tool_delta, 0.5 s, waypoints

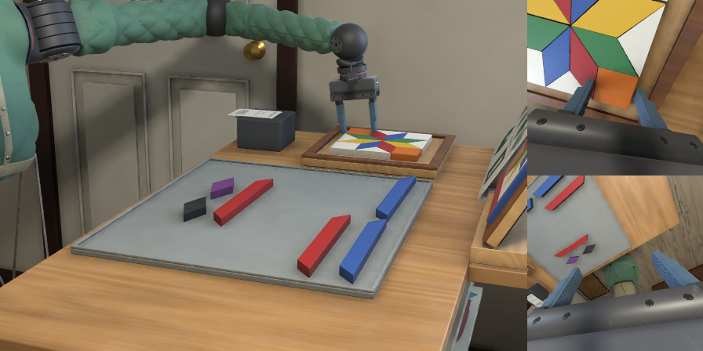R -165 60 1197, 0 100 0, -63 0 -77, 110. L 230 464 1907, 14 99 -5, -93 15 34, 64. Camera 508, 0 29 96, 100 0 0

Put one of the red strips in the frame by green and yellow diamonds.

R500500500500500500500 L517500479500500500500
